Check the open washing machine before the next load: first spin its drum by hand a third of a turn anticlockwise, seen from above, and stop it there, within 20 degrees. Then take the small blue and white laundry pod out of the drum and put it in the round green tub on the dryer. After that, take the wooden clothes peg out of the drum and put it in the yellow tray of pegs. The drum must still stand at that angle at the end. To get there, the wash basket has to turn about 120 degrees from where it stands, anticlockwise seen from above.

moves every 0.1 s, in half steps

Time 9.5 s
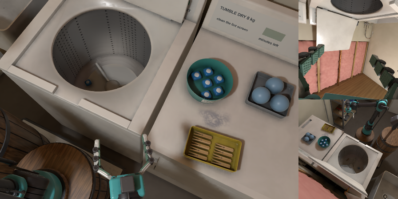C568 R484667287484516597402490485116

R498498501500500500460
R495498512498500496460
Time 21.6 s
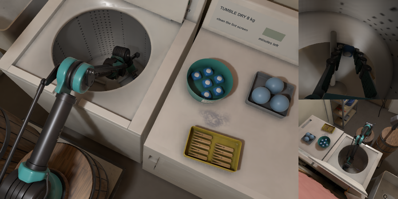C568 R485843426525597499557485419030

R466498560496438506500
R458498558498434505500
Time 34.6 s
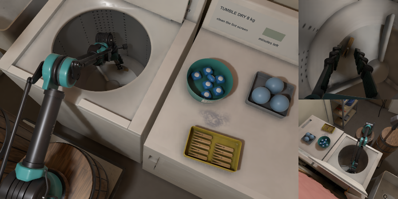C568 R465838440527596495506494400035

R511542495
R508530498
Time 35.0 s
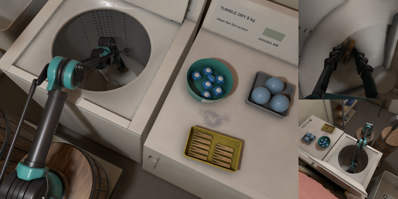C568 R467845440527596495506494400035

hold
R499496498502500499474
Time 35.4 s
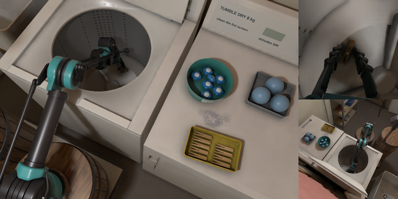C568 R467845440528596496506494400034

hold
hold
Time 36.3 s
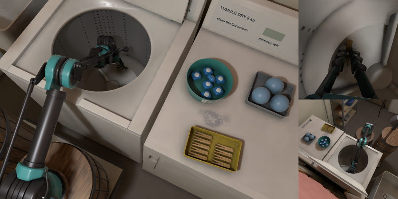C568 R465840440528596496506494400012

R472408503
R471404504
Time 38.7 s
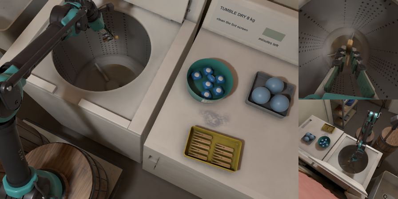C568 R461732418534594507525499403012

R533396433502494495500
R540404425502494495500
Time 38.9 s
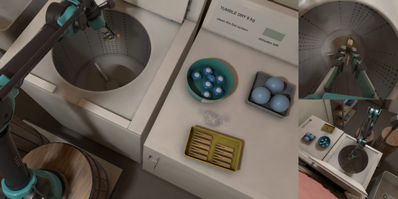C568 R464721411535593509527499404012

R547416417501494497500
R555428411501496497500
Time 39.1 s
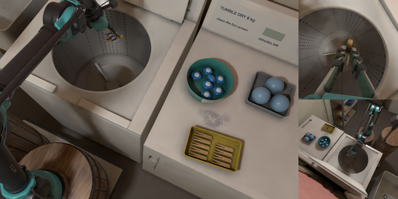C568 R469712403535593510530499404012

R562442405501496497500
R566452401500496496500
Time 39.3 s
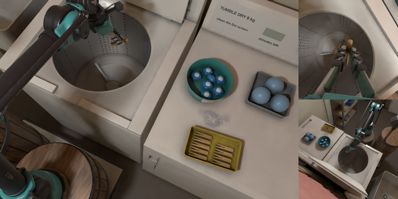C568 R476706393535593511531500405012

R570464399500496496500
R571476398500496496500
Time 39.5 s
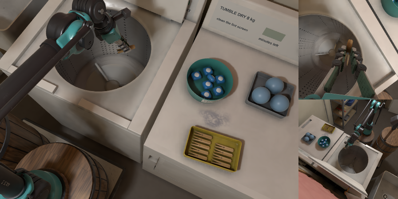C568 R483702382536592512533500406012

R573486397501496497500
R573492397501496497500
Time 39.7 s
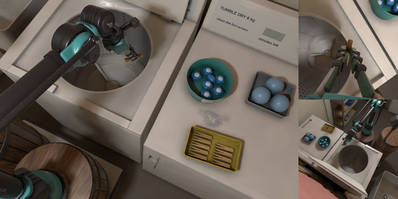C568 R491700371537592514534500406012

R576498398500498496500
R576502398500498496500
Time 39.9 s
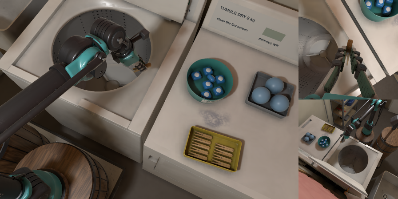C568 R499700360537592515536500407012

R574504399
R574504399499498498500
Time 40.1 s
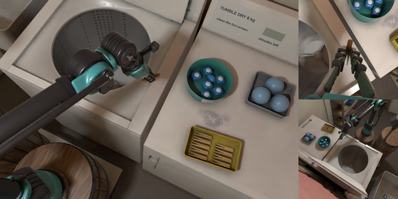C568 R507701350537591515537501407012

R576504398498498496500
R577504400
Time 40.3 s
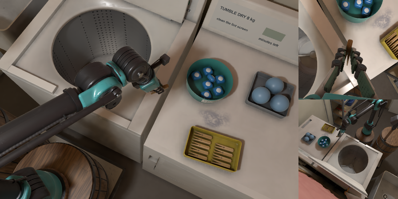C568 R516702339538591516538500407012

R577504400499500498500
R576504398499498498500
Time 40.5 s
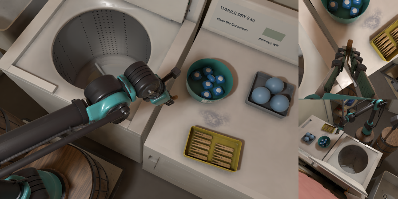C568 R524702328538591516538500408012

R576504398
R577504400
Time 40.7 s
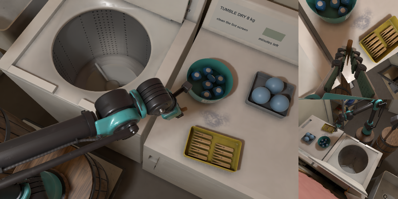C568 R532703317538591517539500408012

R578506402
R577514404499500498500
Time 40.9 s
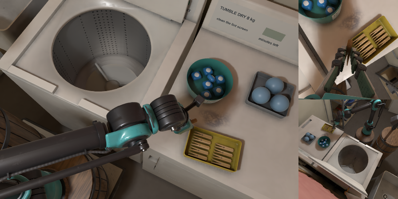C568 R540704306538591517539500408012

R573540420
R566566439
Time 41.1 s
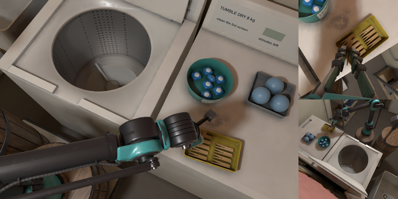C568 R548708297539591517539501408012

R547578469
R528574493
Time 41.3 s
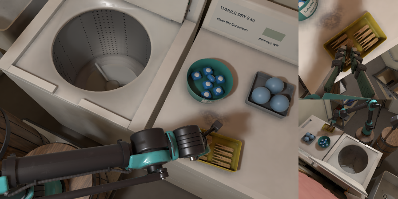C568 R554716293539591517539500408012

R513556503
R506538504500500500512
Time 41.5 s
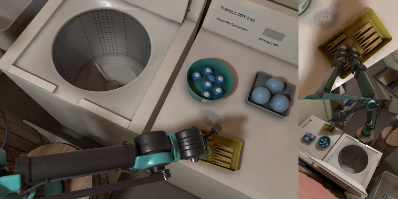C568 R556723293539591516539500408012

R503518501
hold
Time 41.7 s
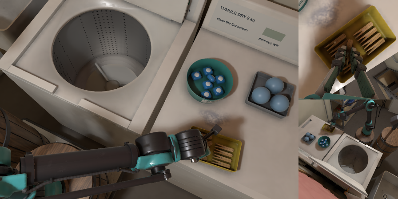C568 R556726294539591517539500408012

hold
hold
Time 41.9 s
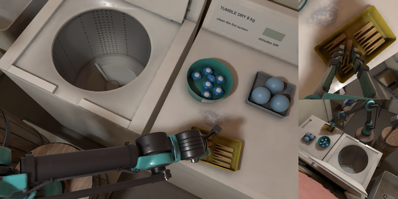C568 R556726293539591517539500408025

hold
hold
hold
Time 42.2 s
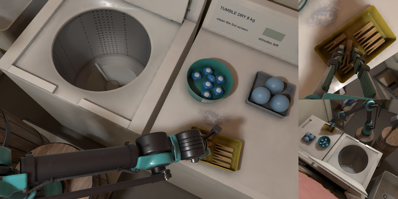C568 R556726294539591517539500408025

R495480498
R489460497
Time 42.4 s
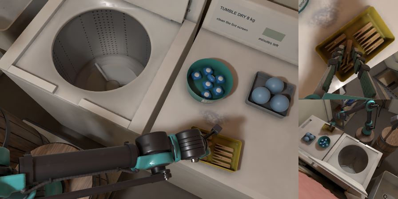C568 R556723293539591517539500408025

R483436493
R477416490500500500540
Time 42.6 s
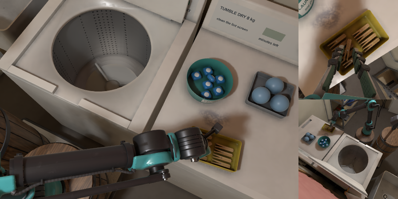C568 R554716293539591516539500408025

R467400488500500500540
R461392486500500500540
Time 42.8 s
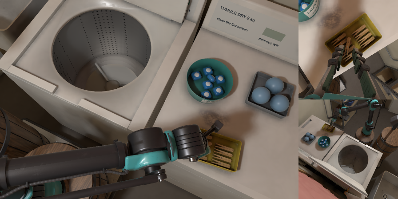C568 R550705291538591516539500408025

R462396483499500498540
R466408486499500498540
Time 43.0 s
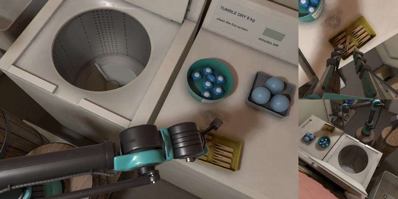C568 R547695289539591516539499408034

R475430490500500500540
R483452493502500499540
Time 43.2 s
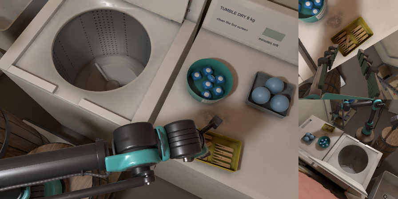C568 R544688289539591516539500408060

R491474496502500499540
R496490500500500500540
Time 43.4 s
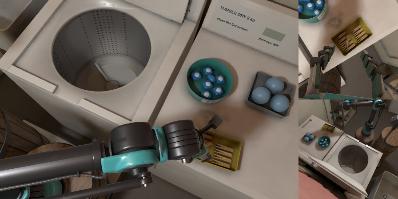C568 R544686288539591517539500408078

R498498501500500500540
R498498501500500500532
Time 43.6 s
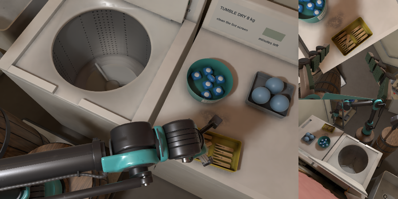C568 R544686288539591516539500408104

hold
hold
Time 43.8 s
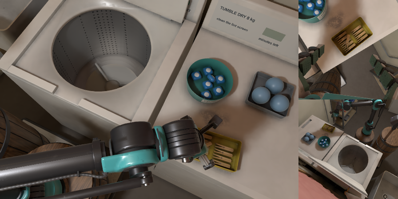C568 R544686288539591516539500408116

hold
hold
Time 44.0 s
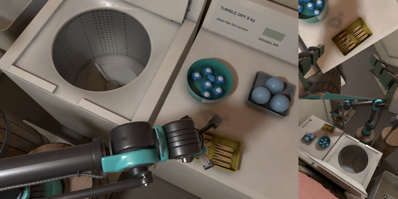C568 R544686288539591516539500408116

hold
hold
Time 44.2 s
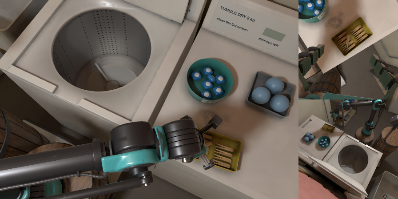C568 R544686288539591516539500408116

hold
hold
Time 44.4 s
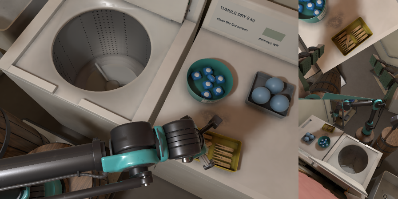C568 R544686288539591516539500408116

done
